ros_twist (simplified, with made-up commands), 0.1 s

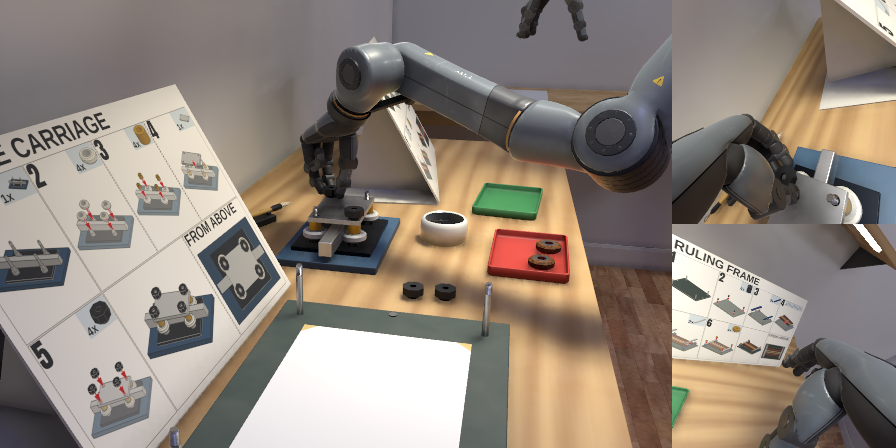R 527 -145 294, 0 0 -100, 100 0 0, 96, tips 17 -13 122, 29 106 123, 6 107 125, -18 107 121. L 631 358 77, 0 1 -100, -98 20 1, 19, tips 16 -29 123, 25 -65 124, 6 -65 124, -14 -42 56. Camera -95 1139 395, 64 -69 -34, -74 -68 0

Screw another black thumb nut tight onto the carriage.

right_twist: {linear: {x: 0.000, y: 0.000, z: 0.000}, angular: {x: 0.00, y: 0.00, z: 0.00}}
right_gripper: {position: 0.096}
right_thumb: {thumb_x: 0.000, thumb_y: 0.000, thumb_z: 0.000}
right_index: {index_x: 0.000, index_y: 0.000, index_z: 0.000}
right_middle: {middle_x: 0.000, middle_y: 0.000, middle_z: 0.000}
right_ring: {ring_x: 0.000, ring_y: 0.000, ring_z: 0.000}
left_twist: {linear: {x: -0.005, y: 0.001, z: 0.004}, angular: {x: 0.01, y: 0.02, z: -0.25}}
left_gripper: {position: 0.005}
left_thumb: {thumb_x: 0.000, thumb_y: 0.000, thumb_z: 0.000}
left_index: {index_x: 0.000, index_y: 0.000, index_z: 0.000}
left_middle: {middle_x: 0.000, middle_y: 0.000, middle_z: 0.000}
left_ring: {ring_x: 0.000, ring_y: 0.000, ring_z: 0.000}
